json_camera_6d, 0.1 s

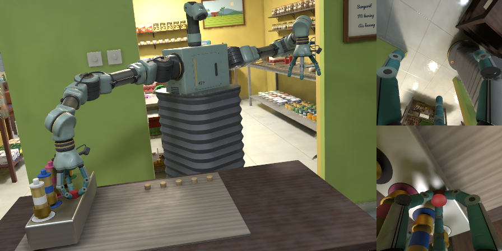R -376 220 1166, 10 97 23, 56 14 -82, 24, tips 0 -21 146, 18 10 145, -17 9 146. L 570 -252 1758, 10 97 24, -38 25 -89, 142, tips 0 82 147, 71 -41 147, -71 -41 147. Base. Camera 561, -10 -97 -23
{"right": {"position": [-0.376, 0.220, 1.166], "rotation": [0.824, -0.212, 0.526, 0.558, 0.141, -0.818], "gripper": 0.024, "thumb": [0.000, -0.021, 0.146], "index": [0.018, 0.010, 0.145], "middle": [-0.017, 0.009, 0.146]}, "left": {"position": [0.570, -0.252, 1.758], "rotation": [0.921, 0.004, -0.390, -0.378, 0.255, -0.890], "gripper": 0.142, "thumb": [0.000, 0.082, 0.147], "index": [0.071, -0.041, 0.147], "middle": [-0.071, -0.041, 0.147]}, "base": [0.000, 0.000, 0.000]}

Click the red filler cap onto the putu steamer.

{"right": {"position": [-0.377, 0.217, 1.165], "rotation": [0.824, -0.211, 0.526, 0.558, 0.139, -0.818], "gripper": 0.009, "thumb": [0.000, 0.001, 0.134], "index": [-0.010, -0.005, 0.127], "middle": [0.011, -0.006, 0.127]}, "left": {"position": [0.570, -0.252, 1.759], "rotation": [0.921, 0.003, -0.390, -0.378, 0.253, -0.890], "gripper": 0.142, "thumb": [0.000, 0.082, 0.147], "index": [0.071, -0.041, 0.147], "middle": [-0.071, -0.041, 0.147]}, "base": [0.000, 0.000, 0.000]}
